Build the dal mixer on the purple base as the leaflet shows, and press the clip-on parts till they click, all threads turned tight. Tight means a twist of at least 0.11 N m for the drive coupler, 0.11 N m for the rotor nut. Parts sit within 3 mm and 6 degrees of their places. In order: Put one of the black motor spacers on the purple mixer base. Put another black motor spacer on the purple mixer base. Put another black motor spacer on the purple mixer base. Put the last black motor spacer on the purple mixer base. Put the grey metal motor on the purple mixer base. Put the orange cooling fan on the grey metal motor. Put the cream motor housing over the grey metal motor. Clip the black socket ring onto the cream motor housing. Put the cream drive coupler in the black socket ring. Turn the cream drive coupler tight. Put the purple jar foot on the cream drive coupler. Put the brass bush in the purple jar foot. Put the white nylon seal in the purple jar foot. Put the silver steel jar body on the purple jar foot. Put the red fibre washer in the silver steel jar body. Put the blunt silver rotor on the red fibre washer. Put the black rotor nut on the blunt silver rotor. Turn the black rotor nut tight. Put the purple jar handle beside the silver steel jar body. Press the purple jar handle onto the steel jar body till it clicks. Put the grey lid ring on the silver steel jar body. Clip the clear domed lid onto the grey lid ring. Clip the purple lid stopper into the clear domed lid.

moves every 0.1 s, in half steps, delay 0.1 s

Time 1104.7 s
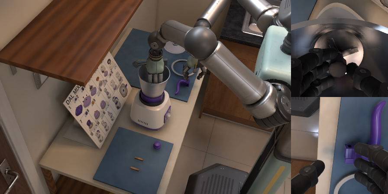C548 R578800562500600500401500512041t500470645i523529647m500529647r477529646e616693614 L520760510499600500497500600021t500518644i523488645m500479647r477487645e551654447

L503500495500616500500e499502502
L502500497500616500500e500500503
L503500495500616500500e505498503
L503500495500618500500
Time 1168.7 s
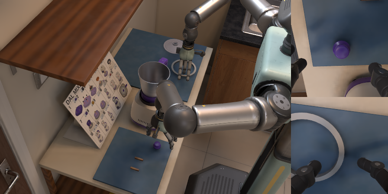C548 R568804582500600500487500401051t500465645i523601631m500533647r477602629e623697618 L530800462500600500409500542113t500564648i523414641m500434649r477413641e536690399

Li500487491r500487491
Li500491492r500491492
Ri500502498
R501504498t500504500m500496500
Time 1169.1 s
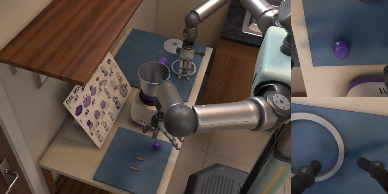C548 R568804582500600500487500401051t500465645i523601631m500533647r477602629e623697618 L530800462500600500409500542126t500575645i523400630m500427647r477399630e536690399

R502512497t500508500m500493500 Li500498499
R502526494t500511500i500502498m500490500 Lr500499500
R500540493t500503499m500495499
R501546496502500501500t500508498i500499500m500488497r500497503
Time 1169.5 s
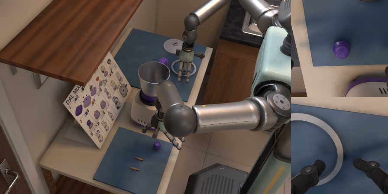C548 R568808582500600499487499401036t500472645i523600631m500526647r477602629e622699618 L530800462500600500409500542126t500576645i523397629m500427647r477397628e536690399

R502542497t500503500i500502498m500498500r500501500
R502530497t500503500m500497500r500501500
R502514497t500508498i500502498m500490497r500497502
R501504498t500499500i500504496m500501500r500500499
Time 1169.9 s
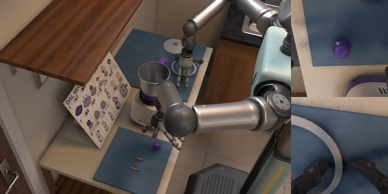C548 R568816581500600500487500401027t500476644i523599633m500521646r477602630e619704617 L530800462500600500409500542126t500576645i523397629m500427647r477397629e536690399

Rt500504499i500503497m500495499r500499501
Rt500498501i500502498m500506502r500503498
Rt500498502
Rt500496502i500506495m500503502
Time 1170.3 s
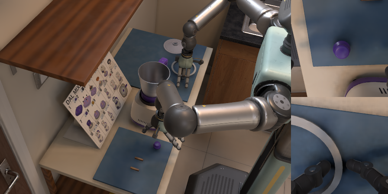C548 R568816581500600500487500401022t500478644i523597634m500518645r477603629e619704617 L530800462500600500409500542126t500576645i523397629m500427647r477397629e536690399

Rt500501501m500499501
R502500501t500503501m500497501
R502500501m500497501
R502500501t500505500m500496500
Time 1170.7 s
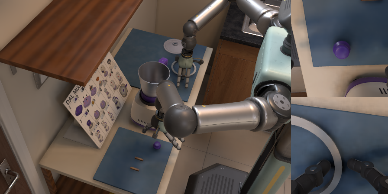C548 R568816581500600500487500401022t500478645i523602630m500519646r477603629e619704617 L530800462500600500409500542126t500576645i523397629m500427647r477397629e536690399

R502500501t500506500m500495500
R502498501t500506500m500494500
Rt500506500m500495500
Rt500506500m500495500
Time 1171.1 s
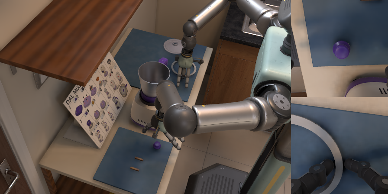C548 R568816581500600500487500401011t500484645i523603629m500513647r477603629e619704617 L530800462500600500409500542126t500576645i523397629m500427647r477397629e536690399

R502500497t500506500m500495500
Rt500506500m500494500
R502500497t500505498i500499501m500493497r500499501
R502500497t500511495i500497503m500486493r500496503
Rt500516492i500493506m500478488r500493506
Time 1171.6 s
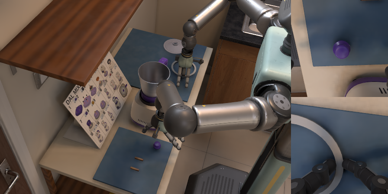C548 R568816581500600500487500401006t500487646i523602630m500510647r477601630e619704617 L530800462500600500409500542126t500576645i523397629m500427647r477397629e536690399

R501498498i500492506r500494505
Rt500516492i500493506m500477488r500494505
Ri500494505r500494505
Ri500493504r500493505
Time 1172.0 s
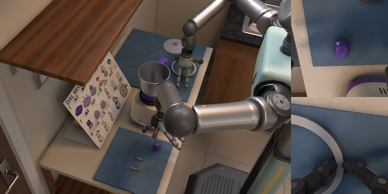C548 R568816581500600500487500401004t500488645i523594636m500510647r477595636e619704617 L530800462500600500409500542126t500576645i523397629m500427647r477397629e536690399

hold
Lt500499500m500501500
R503490500 Lt500495500m500504500
R503478500 Lt500492500m500507500
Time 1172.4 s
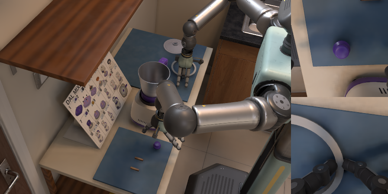C548 R568815581500600500487500401004t500488645i523583643m500510647r477586642e620704617 L530800462500600500409500542126t500574645i523397629m500428647r477397629e536690399

R498454489500498500500 Lt500490500m500509500
R493424475500492500500 Lt500490500m500510500
R485400460500486500500e484450488 Lt500491500m500511500
R479392443500480500500e469440478 Lt500492500m500511500
